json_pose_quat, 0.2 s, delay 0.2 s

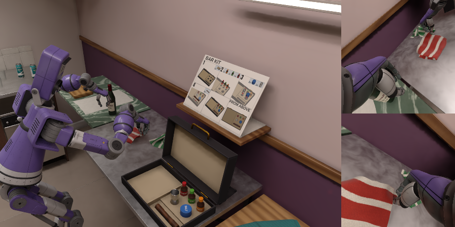R 617 -99 65, -2 0 -100, 99 -14 -2, 0, tips 14 36 125, 19 50 125, 4 50 126, -12 47 122. L 516 255 147, -1 0 -100, -91 41 0, 25, tips 15 -27 125, 21 -67 125, 4 -67 125, -13 -67 122. Base. Camera -170 -1491 1077, 51 71 -48, 81 -59 0
{"right": {"position": [0.617, -0.099, 0.065], "rotation": [0.008, -0.754, -0.657, 0.006], "gripper": 0.000, "thumb": [0.014, 0.036, 0.125], "index": [0.019, 0.050, 0.125], "middle": [0.004, 0.050, 0.126], "ring": [-0.012, 0.047, 0.122]}, "left": {"position": [0.516, 0.255, 0.147], "rotation": [0.004, 0.541, -0.841, 0.000], "gripper": 0.025, "thumb": [0.015, -0.027, 0.125], "index": [0.021, -0.067, 0.125], "middle": [0.004, -0.067, 0.125], "ring": [-0.013, -0.067, 0.122]}, "base": [0.000, 0.000, 0.000]}

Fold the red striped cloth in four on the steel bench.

{"right": {"position": [0.618, -0.099, 0.075], "rotation": [0.005, -0.754, -0.657, 0.003], "thumb": [0.017, 0.060, 0.115], "index": [0.019, 0.038, 0.120], "middle": [0.005, 0.043, 0.122]}, "left": {"position": [0.516, 0.253, 0.147], "rotation": [0.007, 0.547, -0.837, 0.004], "thumb": [0.015, -0.027, 0.124], "ring": [-0.013, -0.068, 0.122]}}
